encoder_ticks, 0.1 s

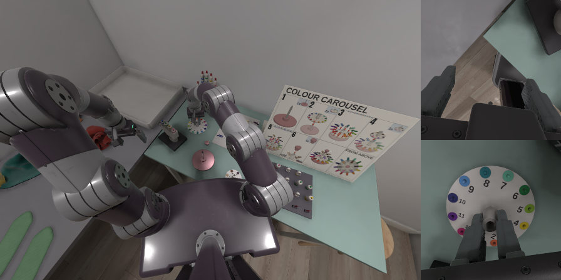R joints -21 63 6 62 0 50 21, 557 -1 33, 0 0 -100, 0 100 0, 19. L joints 19 13 11 116 0 39 -19, 378 300 183, 1 0 -100, 0 -100 0, 94. Torso joints 781. Base. Camera 9 -8 744, 50 -7 -86, -14 -99 0
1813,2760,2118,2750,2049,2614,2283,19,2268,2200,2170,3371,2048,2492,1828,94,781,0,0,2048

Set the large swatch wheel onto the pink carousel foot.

1813,2750,2118,2757,2049,2616,2276,13,2268,2200,2170,3371,2048,2492,1828,94,781,0,0,2048
